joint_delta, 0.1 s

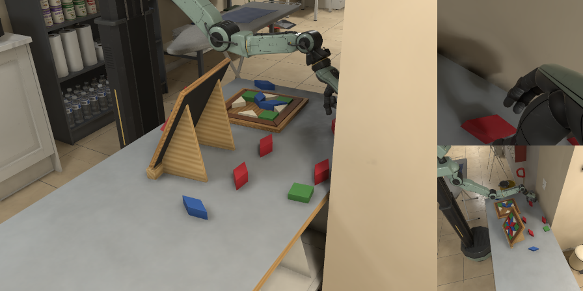R joints 1 43 57 -8 -64 10, 850 -21 68, -1 -3 -100, 98 -18 0, 55, tips 20 19 149, 31 93 150, 8 94 150, -14 48 80. Torso joints 653. Base. Camera 1323 -1398 755, -51 71 -49, 83 56 -5

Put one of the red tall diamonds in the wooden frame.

R503498496504506525499t500500500i500500500m500499500r500500500 B500500500
